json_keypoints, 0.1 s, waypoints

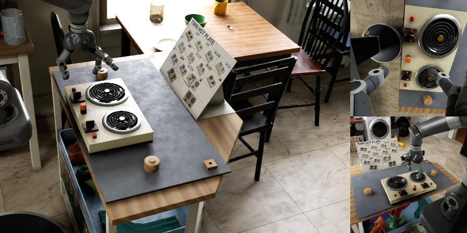R 387 71 1109, 0 0 -100, 100 -1 0, 89, tips 0 -58 176, 30 125 157, 0 55 178, -30 125 157. Base. Camera -41 -1405 2050, 40 70 -59, 89 -45 8
{"arm": {"points": [387.0, 71.9, 1228.8, 332.0, 72.1, 1109.0, 441.2, 70.8, 1108.6], "thumb": [0.0, -57.5, 175.7], "index": [30.3, 124.5, 157.1], "middle": [0.0, 55.0, 177.9], "ring": [-30.3, 124.6, 156.8]}, "base": [0.0, 0.0, 0.000]}

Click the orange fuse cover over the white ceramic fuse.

{"done": true}
